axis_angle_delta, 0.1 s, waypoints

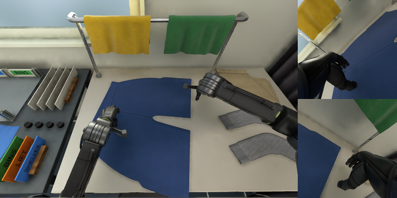R 549 -243 875, 4 -2 -100, 92 -39 5, 50, tips 13 9 105, 18 71 105, 3 72 105, -10 72 102, -22 69 93. L 436 149 835, 25 0 -97, -97 -1 -25, 49, tips 13 -10 105, 18 -71 106, 3 -72 105, -10 -72 102, -22 -69 93. Base. Head 0 53. Camera 127 -1 1392, 60 0 -80, 0 -100 0

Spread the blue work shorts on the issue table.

right position: 1.4 0.4 0.1; rotation: 0.07 0.09 0.99 1.8; gripper: 5.2; thumb: 0.0 -0.2 0.0; index: 0.0 0.0 0.0; middle: 0.0 0.0 0.0; little: -0.1 0.5 -0.1
left position: 2.2 0.7 -0.2; rotation: 0.10 0.99 -0.05 3.6; gripper: 5.2; thumb: 0.0 0.3 0.0; index: 0.0 0.0 0.0; middle: 0.0 0.0 0.0; ring: 0.0 0.0 0.0; little: -0.1 -0.6 -0.1
base: 0.0 0.0 0.0
